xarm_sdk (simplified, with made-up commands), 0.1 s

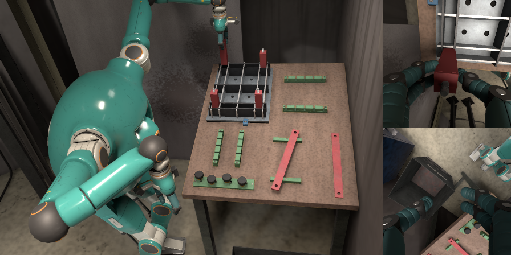R 310 -322 258, 0 0 -100, -68 73 0, 39, tips 0 -29 146, 12 27 147, -12 27 147. L 333 595 186, -1 6 -100, 1 -100 -6, 22, tips 0 19 145, 12 -20 147, -12 -20 146. Base. Camera 651 -1001 1267, -23 68 -69, 97 18 -14
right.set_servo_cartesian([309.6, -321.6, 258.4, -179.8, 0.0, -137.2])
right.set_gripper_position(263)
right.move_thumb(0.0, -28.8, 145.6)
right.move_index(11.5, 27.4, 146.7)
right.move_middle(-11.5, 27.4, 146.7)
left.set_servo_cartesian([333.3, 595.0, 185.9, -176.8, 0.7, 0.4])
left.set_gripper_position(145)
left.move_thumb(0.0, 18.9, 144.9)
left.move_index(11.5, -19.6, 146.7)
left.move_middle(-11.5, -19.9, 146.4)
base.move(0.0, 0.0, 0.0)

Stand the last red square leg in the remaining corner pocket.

right.set_servo_cartesian([309.8, -321.9, 258.2, -179.8, 0.0, -137.2])
right.set_gripper_position(266)
right.move_thumb(0.0, -29.2, 145.8)
right.move_index(11.5, 27.7, 146.8)
right.move_middle(-11.5, 27.7, 146.8)
left.set_servo_cartesian([331.5, 598.8, 180.8, -176.6, 0.7, 0.4])
left.set_gripper_position(45)
left.move_thumb(0.0, -12.8, 126.7)
left.move_index(11.5, 7.0, 134.1)
left.move_middle(-11.5, 8.0, 134.5)
